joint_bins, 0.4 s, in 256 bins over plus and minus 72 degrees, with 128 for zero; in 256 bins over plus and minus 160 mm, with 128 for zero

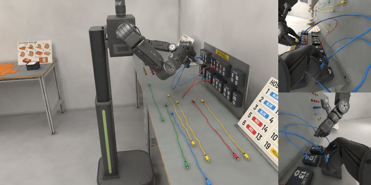R joints 40 11 -49 95 36 -57 -48, 563 76 220, 63 5 -77, 0 100 6, 4, tips 14 27 90, 15 47 92, 6 38 52, -8 36 47, -18 35 43. L joints 31 51 -47 93 88 -35 -90, 558 207 133, 63 -5 -78, 0 100 -6, 3, tips 12 -26 90, 15 -47 92, 6 -38 53, -8 -36 47, -18 -35 43. Torso joints 881. Base. Camera 23 -1561 687, 7 92 -38, 99 -10 -5

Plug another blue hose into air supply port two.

135 117 124 109 127 134 127 0 127 131 127 129 126 126 128 128 128 128 128 128 128 128 128 112 145 134 149 89 143 182 0 128 124 126 129 130 126 128 128 128 128 128 128 128 128 128 128 128 128 128
